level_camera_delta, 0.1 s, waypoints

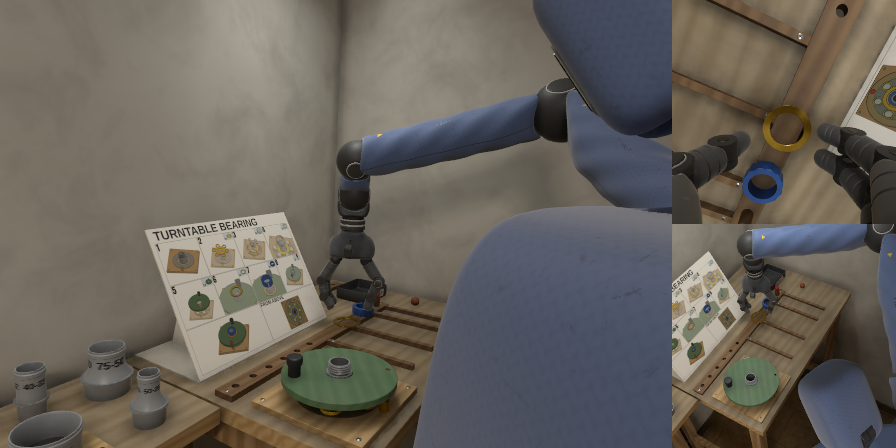R 47 349 1064, 0 100 -1, -98 0 21, 69, tips 0 -47 176, 15 45 178, -15 45 178. Base. Camera 417, 1 15 99, 100 -4 0

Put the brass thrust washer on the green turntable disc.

R500510501500500500504t500499501i500503500m500503500 B500500500
